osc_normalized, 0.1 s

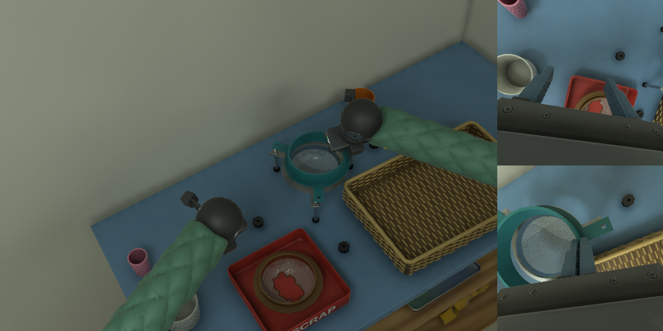R 926 -249 137, 43 -9 -90, -20 -98 0, 2. L 825 139 168, 41 -6 -91, 5 -99 9, 80. Camera 108 327 1288, 59 -23 -77, -47 -88 -9

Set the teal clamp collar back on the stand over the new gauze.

[0.021, 0.007, -0.015, 0.000, 0.000, 0.000, 1.00, 0.004, -0.001, -0.001, 0.000, 0.000, 0.000, -0.45]
